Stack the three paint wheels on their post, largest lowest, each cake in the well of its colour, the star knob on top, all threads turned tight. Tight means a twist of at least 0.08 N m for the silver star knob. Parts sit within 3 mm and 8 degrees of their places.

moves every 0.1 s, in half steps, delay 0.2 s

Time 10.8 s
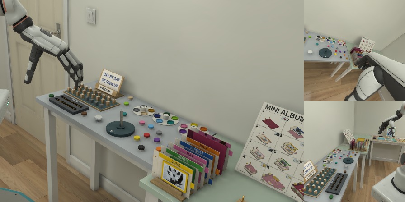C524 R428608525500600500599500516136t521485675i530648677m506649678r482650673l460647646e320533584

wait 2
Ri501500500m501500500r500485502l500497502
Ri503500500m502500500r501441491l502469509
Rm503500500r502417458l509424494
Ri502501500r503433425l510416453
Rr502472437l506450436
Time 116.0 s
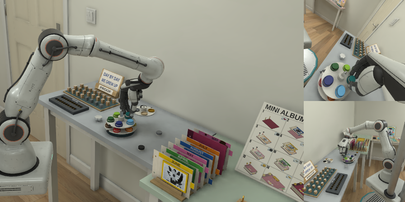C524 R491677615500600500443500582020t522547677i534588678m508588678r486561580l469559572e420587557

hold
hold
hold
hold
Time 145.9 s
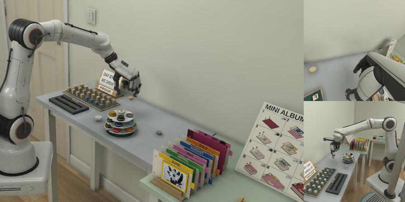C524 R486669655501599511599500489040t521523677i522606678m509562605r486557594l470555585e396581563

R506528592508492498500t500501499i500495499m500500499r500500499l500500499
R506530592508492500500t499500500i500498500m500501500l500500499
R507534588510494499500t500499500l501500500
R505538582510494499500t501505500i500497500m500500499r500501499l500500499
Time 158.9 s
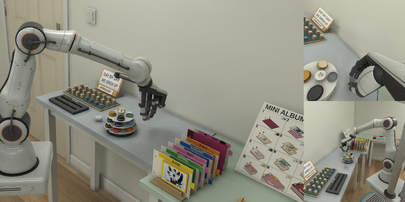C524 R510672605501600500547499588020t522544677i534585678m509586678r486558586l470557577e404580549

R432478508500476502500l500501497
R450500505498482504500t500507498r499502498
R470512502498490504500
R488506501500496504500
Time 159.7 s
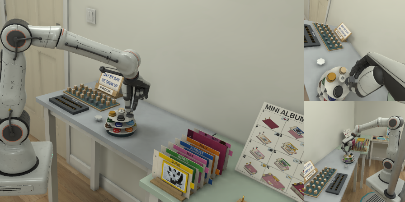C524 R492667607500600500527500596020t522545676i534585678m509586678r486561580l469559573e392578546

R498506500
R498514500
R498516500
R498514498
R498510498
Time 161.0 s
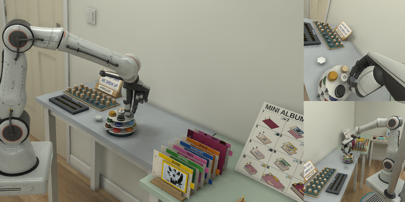C524 R492672607500600500527500596020t522545676i534585678m509587678r486561580l469559573e393578547

R498492498t500499500i500502500m500502500
R494476500500498498500t500498500i500503500m500503500
R486458505500494498500t500497500i500503500m500503500
R465452516500486500500t500492500i500509500m500509500r500497504l500499502
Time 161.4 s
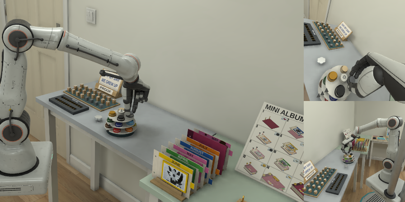C524 R492671607500600500526500596024t522543677i534587678m509588678r486561580l469559573e393578547

R442460528500478502500t500490500i500512500m500511500r500498504l501497508
R426482537500472502500t500493500r500498509l500499506
R418504539500468500500r500498507l500499503
R416520541500466502500r500500505l501500502
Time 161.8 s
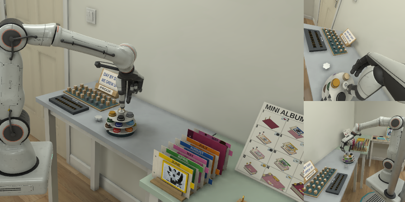C524 R483662612501600500514500599044t521534677i534598678m509599678r486559584l469556578e388578545

R418528541500468502500r500500503l501500502
R424542537500470502500r500500503l501500502
R430552532502474502500l500500502
R445564525502480504500r500499502l500500502
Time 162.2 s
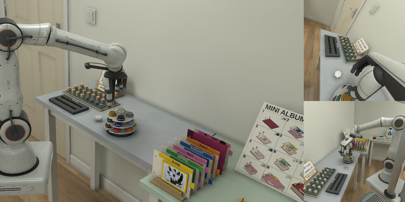C524 R465667621501600499490501599048t521532677i534600678m509601678r486558591l469557581e384578544

R461570518502484504500l500500502
R477564509502490502500
R488548503l501499501
R496524500l501499501
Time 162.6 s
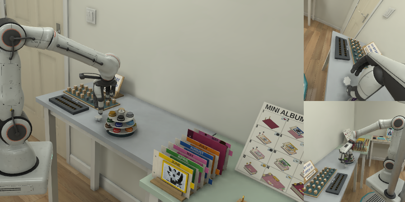C524 R454681626500600499475501597048t521532677i534600678m509601678r486557594l469556583e385578545

hold
R500500498500500500500
hold
R500502498t500503500i499497500m500496500
R500516498t500505500i499495500m500494500
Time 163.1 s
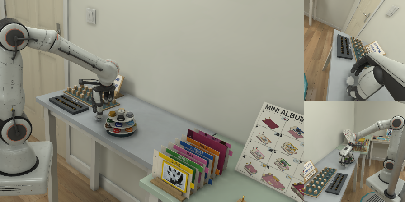C524 R453686626500600500475500597048t521532677i534600678m509601678r486557594l470555584e387578546

R500530498t500505500i500495500m500494500
R500526500t500504500i500495500m500494500
R500512500t500504500i500495500m500494500
R500504498t500504500i500495500m500494499
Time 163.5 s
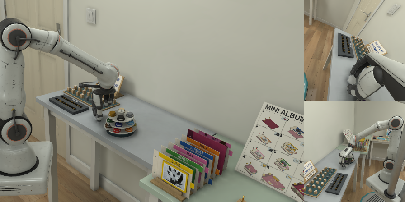C524 R454690626500600500475500597037t522537677i534595678m509594678r486557594l470555584e389578547

Rt500504500i500495500m500494499
Rt500499500i500495500m500499500
Rt500504499i500499499m499498499
R500496498t500509498i499498499m499496498r500501497l500500498
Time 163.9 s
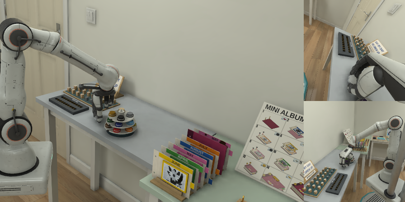C524 R454691627500600500475500597029t522539677i534590678m509589678r486557594l470555584e390578548

R500480498t501511497r500500496l501500496
R504458496500498500500i499497499r500500496l501501496
R513434489500494500500t500509498i500495499m500495499r500500496l501501496
R525418482500490500500m500495498r500500496l501501496
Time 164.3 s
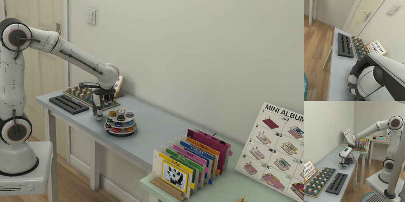C524 R454689626500600500474500597028t522541676i533590678m509589678r486557591l470556581e389578548

R540416472500482500500t500510498i499494499m500494498r500501496
R552424461500476500500t501512497i499494498m500494497r500501496l500501497
R563438452498472502500t501513497r499501496l500501497
R571448450498470502500m500494498r499501496l500501497
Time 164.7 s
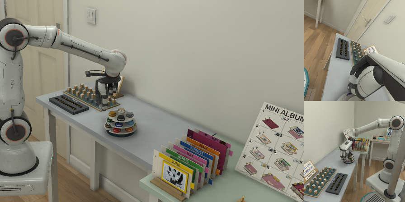C524 R460672622501600501464500593027t521541676i534589678m509589678r486557586l470557577e388578546

R575460447498470502500l500501497
R571470448496470502500r500502498l500501498
R554492461496476502500
R536512474498484500500r500502499
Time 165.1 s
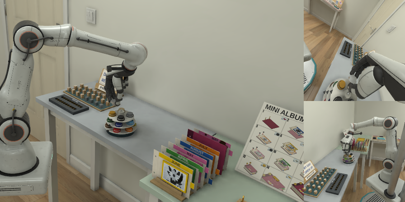C524 R476661611501600501444499583027t521541676i534589678m509589678r486558581l469559573e400580550

R517512487498492500500
R504504494
hold
Rt501508498i499496499m500495498r499501499
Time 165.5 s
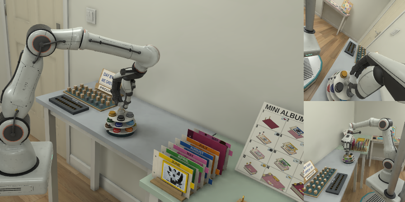C524 R483662607500600501436499577027t521541676i534589678m509589678r486560580l469559572e411583552

hold
R498502500
R498506500
R498508500
R500508500
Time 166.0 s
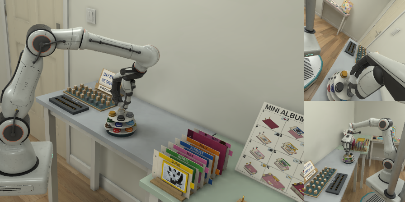C524 R482662607500600500436500577028t522540676i534589678m509589678r485561580l469559572e411583553

R500508498
R498508498
hold
hold
